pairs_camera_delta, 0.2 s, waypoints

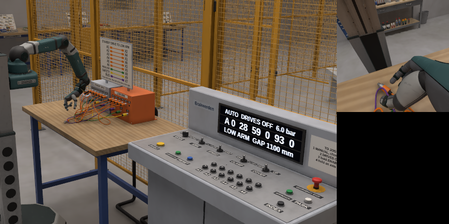R -670 -26 3194, 19 86 -48, -98 21 0, 21, tips 15 22 125, 15 72 125, 6 44 74. Base. Camera 1824, 2 -96 -28

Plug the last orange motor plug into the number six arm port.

position x=-31 y=+32 z=+16 rotation rx=+3.3 ry=-18.7 rz=+8.7 grip=+1 thumb thumb_x=+0 thumb_y=-1 thumb_z=-1 index index_x=+0 index_y=+0 index_z=+0 middle middle_x=+0 middle_y=+0 middle_z=+0 | base forward=+0 left=+0 turn_left=+0.0
